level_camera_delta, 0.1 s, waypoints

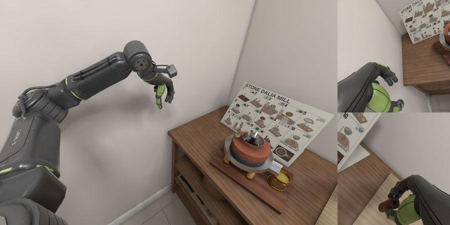R 672 488 227, 0 100 1, 77 -1 64, 19, tips 15 28 124, 24 62 125, 7 63 125, -10 41 59, -21 40 53. L -18 294 478, -1 100 0, -55 -1 -84, 40, tips 15 -19 125, 24 -74 125, 6 -74 125, -10 -40 66, -22 -39 59. Base. Head 28 36. Camera 621, 0 58 81, 100 0 0

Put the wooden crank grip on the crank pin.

R443465536499501501484t501512497i499495499m499495499r500501498l500501498 L500500500500500500501t500500500i500499500m500500500r500500500l500500500 B500500500
